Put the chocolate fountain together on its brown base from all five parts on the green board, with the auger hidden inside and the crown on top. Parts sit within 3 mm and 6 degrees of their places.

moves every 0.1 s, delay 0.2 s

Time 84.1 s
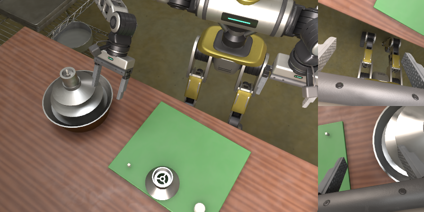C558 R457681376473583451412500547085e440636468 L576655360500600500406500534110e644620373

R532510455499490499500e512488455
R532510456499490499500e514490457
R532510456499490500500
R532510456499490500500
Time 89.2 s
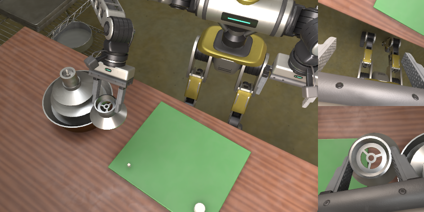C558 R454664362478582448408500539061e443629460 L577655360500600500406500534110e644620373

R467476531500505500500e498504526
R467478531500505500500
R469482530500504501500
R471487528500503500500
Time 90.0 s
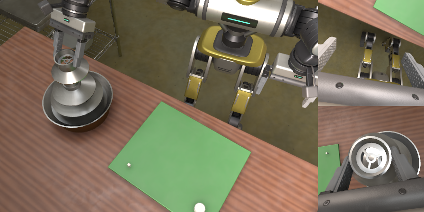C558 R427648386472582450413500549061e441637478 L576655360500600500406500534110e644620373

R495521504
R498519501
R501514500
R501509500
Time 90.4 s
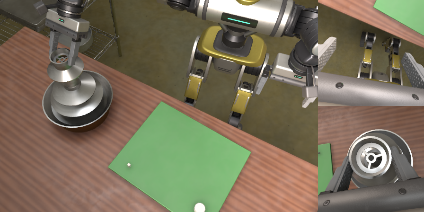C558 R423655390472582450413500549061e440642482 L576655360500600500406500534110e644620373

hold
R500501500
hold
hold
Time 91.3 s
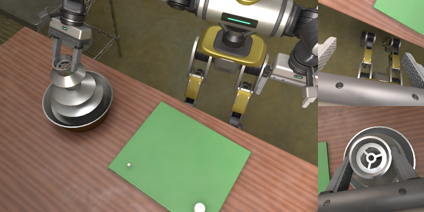C558 R424661390472582450413500550061e440645483 L576655360500600500406500534110e644620373

R500506500
R500505500
R500504500
R500502500
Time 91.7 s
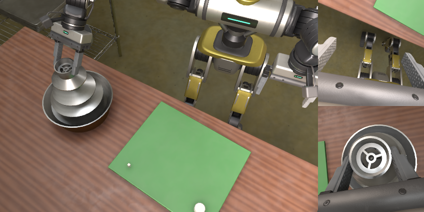C558 R424665389472582450413500549061e440646484 L576655360500600500406500534110e644620373

hold
hold
R500502500
R500505500
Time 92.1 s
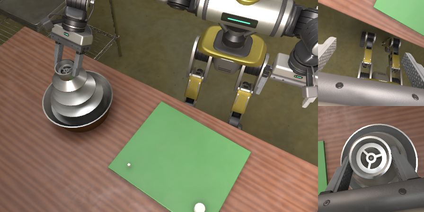C558 R424665389472582450413500550061e440646484 L576655360500600500406500534110e644620373

R501506500
R501505500
R500503500
hold
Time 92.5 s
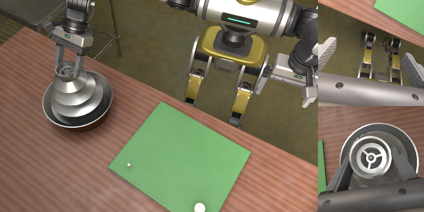C558 R424668389472582450413500550061e440647485 L576655360500600500406500534110e644620373

hold
R500501500500500500521
hold
hold
R500500500
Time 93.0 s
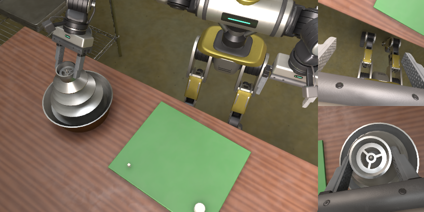C558 R424668389472582450413500549082e440647485 L577655360500600500406500534110e644620373

R500497501
R501491503
R503483505
R506476508
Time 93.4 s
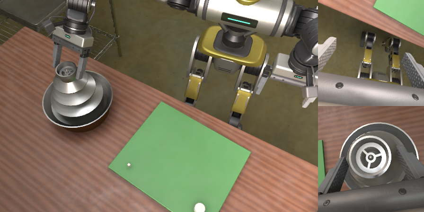C558 R424666390472582450413500550082e440647485 L576655360500600500406500534110e644620373

R508472513
R511472518
R512475519
R511478518
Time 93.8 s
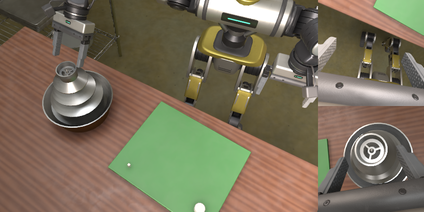C558 R427655396472582450413500549082e440646486 L577655360500600500406500534110e644620373

R508483514
R505488509
R503494505
hold
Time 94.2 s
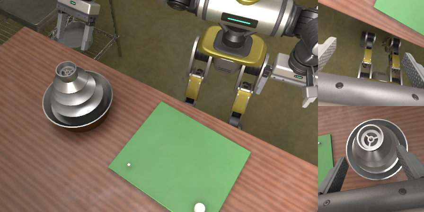C558 R431647402472582450413500549082e440646487 L577655360500600500406500534110e644620373

hold
R500500500
hold
hold
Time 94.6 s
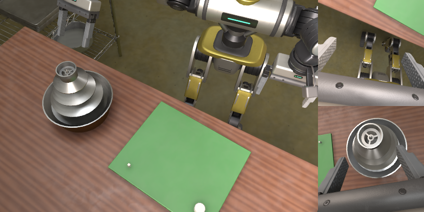C558 R431647402472582450413500549082e440645487 L576655360500600500406500534110e644620373

hold
hold
hold
hold
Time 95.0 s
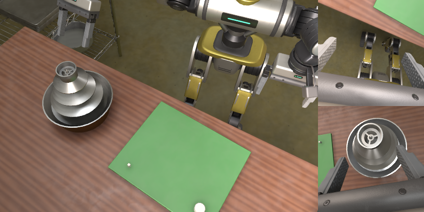C558 R431647402472582450413500549082e440645487 L576655360500600500406500534110e644620373

hold
hold
hold
hold
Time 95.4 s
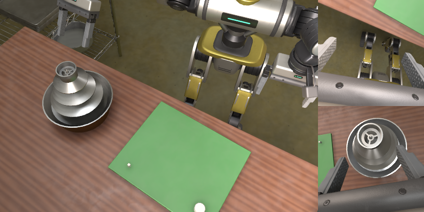C558 R431647402472582450413500549082e440645487 L576655360500600500406500534110e644620373

done
